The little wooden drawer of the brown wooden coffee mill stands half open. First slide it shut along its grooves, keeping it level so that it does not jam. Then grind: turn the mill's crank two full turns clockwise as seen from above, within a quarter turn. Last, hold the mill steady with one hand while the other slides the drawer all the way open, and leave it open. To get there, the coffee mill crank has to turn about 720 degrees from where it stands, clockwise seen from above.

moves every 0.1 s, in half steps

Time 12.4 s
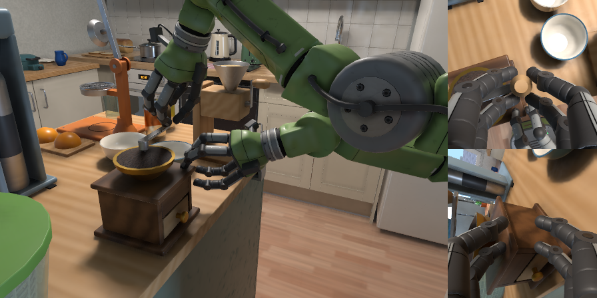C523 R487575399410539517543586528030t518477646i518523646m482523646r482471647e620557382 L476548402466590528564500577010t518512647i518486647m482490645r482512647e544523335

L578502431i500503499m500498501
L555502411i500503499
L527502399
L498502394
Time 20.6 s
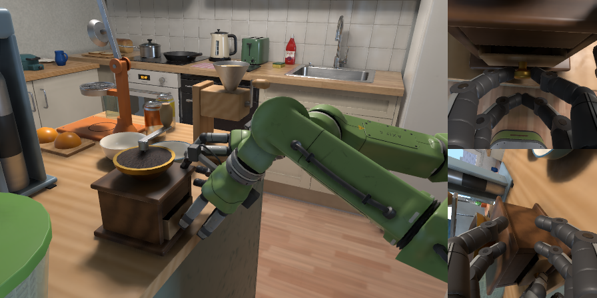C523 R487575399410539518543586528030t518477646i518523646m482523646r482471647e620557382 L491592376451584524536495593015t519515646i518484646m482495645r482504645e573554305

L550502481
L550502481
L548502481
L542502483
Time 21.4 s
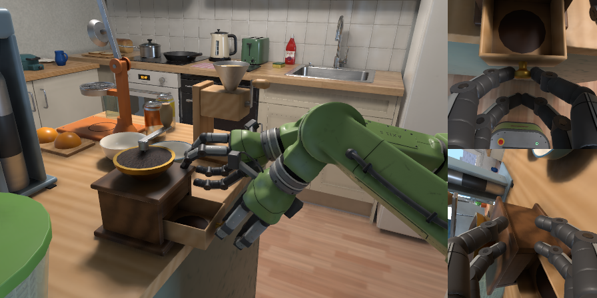C523 R487575399410539518543586528030t518477646i518523646m482523646r482471647e620557382 L506592370451584524536495593015t519515646i518484646m482495645r482504645e583555295

hold
hold
hold
R508534501t500494500i500506500m500506500r500536484 L500502502t500486495i500520492m500519490r500481490
R508528501t500488500i500512500m500512500r500530487 L498502502t500499499i500502499m500502499r500498499
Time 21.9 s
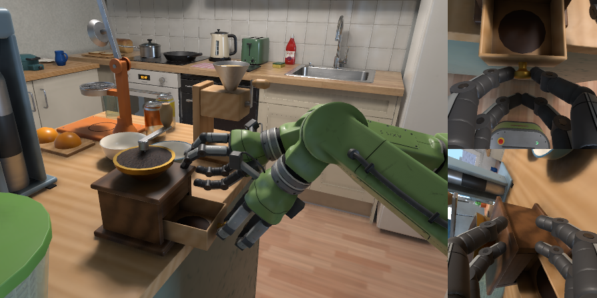C523 R487575399410540518543586528035t518474646i518525647m482525647r482471647e620557382 L506592369451584524536495593015t519516646i518484646m482495645r482505645e583555295

R508520501t500486500i500514500m500514500r500526488 L498502502t500501500i500499500m500499500r500501500
R508512501r500524489 L498502502t500502500i500499500m500499500r500501500
R508502501r500522490 Lt500502500i500499500m500499500r500501500
R508492501r500519492 Lt500502500i500498500m500498500r500502500
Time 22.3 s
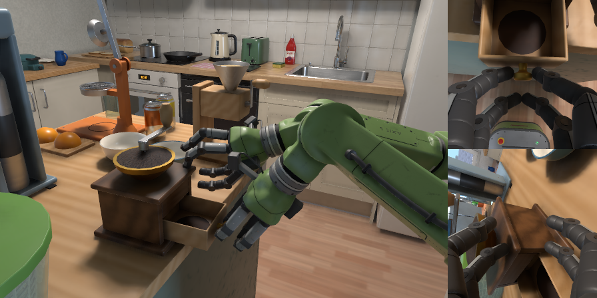C523 R488574399411542518546584529059t518462646i518537646m482537646r482477643e620557382 L506592370451584524536495593020t519518646i518482646m482492646r482507646e583556295

R512482500r500514494 L504490499t500508500i500492500m500488500r500512500
R518474501r500508497 L511478496t500514500i500486500m500480500r500521500
R532468504r500499501 L518462491t500518501i500482501m500476501r500525501
R543462508r500483506 L522448482t500515501i500484501m500479501r500522501
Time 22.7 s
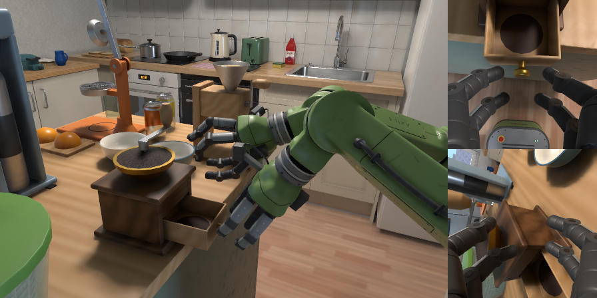C523 R492568400412543518547583529059t518462646i518537646m482537646r482485640e622556382 L508587369451584524536495593050t519534647i518468647m482472647r482527647e584555294

R555462510r500478507 L518432469t500508500i500491500m500486500
R557460511r500480505 L512428457t500502500i500497500
R549466509r500487502 L508432457
R537474509 L505442462
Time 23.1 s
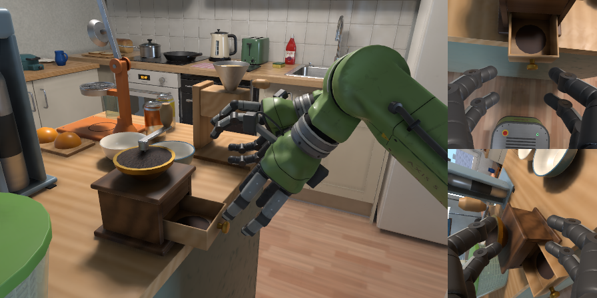C523 R503560402412543518547583530059t518462646i518537646m482537646r482464646e631554381 L511572360451584524537494593060t519538647i518462647m482462646r482537647e586551291

R526482505 L503460472
R516490503 L503476482
R508496501 L501488492
hold
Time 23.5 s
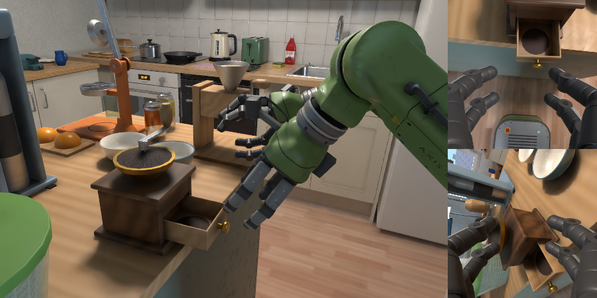C523 R506558403412543518547583530059t518462646i518537646m482537646r482462646e634554380 L511567357451584524536494593060t519538647i518462647m482462646r482537647e587550290

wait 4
L502500498
hold
hold
L502498498
hold
L502500498
hold
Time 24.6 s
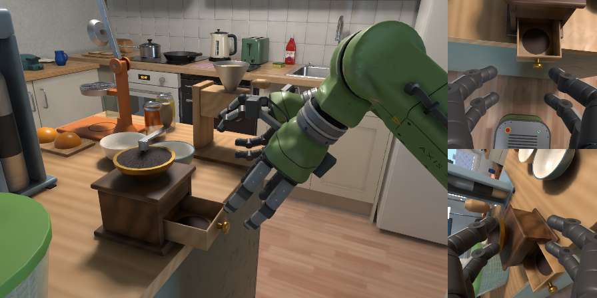C523 R506558403412543518547583530059t518462646i518537646m482537646r482462646e634554380 L511567357451584524536495593060t519538647i518462647m482462646r482537647e587550290

hold
hold
hold
hold
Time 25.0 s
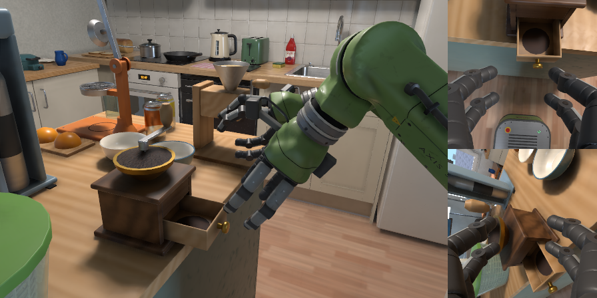C523 R506558403412543518547583530059t518462646i518537646m482537646r482462646e634554380 L511567357451584524536495593060t519538647i518462647m482462646r482537647e587550290

hold
hold
hold
hold
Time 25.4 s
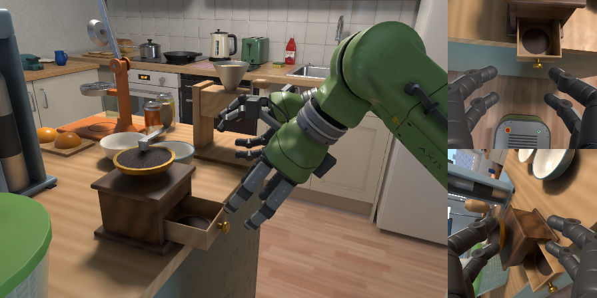C523 R506558403412543518547583530059t518462646i518537646m482537646r482462646e634554380 L511567357451584524536495593060t519538647i518462647m482462646r482537647e587550290

done
